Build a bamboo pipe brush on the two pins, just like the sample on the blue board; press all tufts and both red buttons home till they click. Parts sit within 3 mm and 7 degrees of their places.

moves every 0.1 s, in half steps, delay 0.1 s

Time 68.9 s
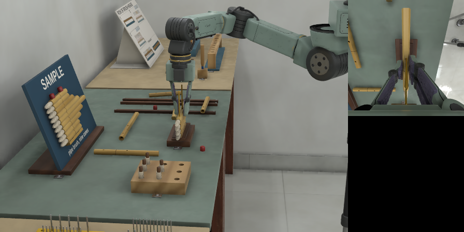C519 R503638672500600500599500486019e554585747

hold
hold
hold
R500474500500500500505
R500446500
R500414500
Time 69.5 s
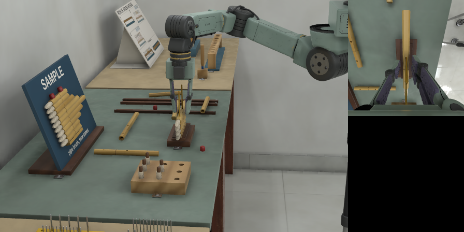C519 R503634673500600500599500486030e554584747

R497398501
R489406503e499462478
R473426504
R448458510
R425490515
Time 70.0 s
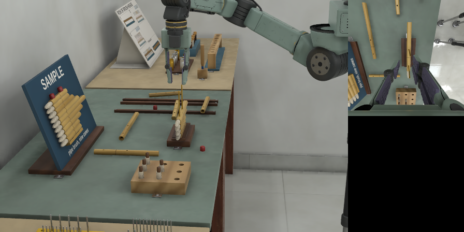C519 R499611673500600499599500487031e555574742

R405524519
R393550519
R394570520
R401582520
R410592517
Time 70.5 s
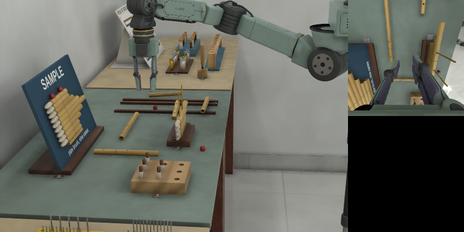C519 R474622678501600499599499487031e545579732

R422594514
R444588511501502503500
R468574508
R486556504501500503500
R496538501
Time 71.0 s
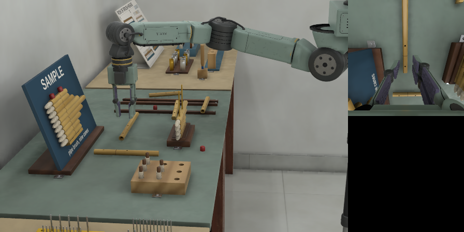C519 R458643681501600500599499486031e538590723

R500522500
R499514502
hold
R500502500
hold
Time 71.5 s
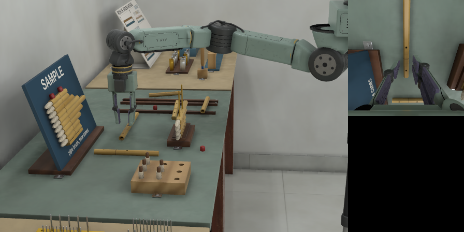C519 R458647681500600500599500486031e537593724

hold
R500514500
R500530500
R499536502
R500530500500500500495
R501520498
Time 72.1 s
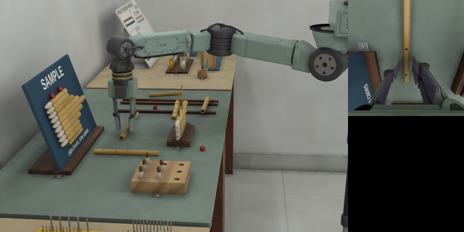C519 R458653681500600500599500486031e537595725

R500512500
hold
hold
R500500500500500500473
hold
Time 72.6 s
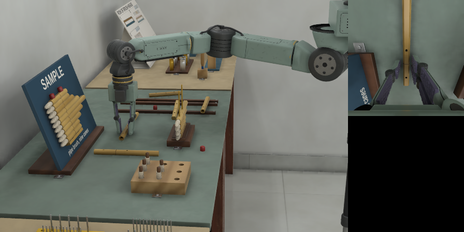C519 R458655681500600500599500486026e537597725

hold
hold
hold
hold
hold
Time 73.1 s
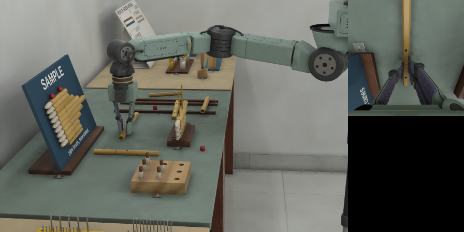C519 R458655681500600500599500486015e537597725

hold
R500486500
R501468498499498502500
R504442493500494506500
R508424484500486513500e510468514
R513410462504472525500
R520410441506458538500
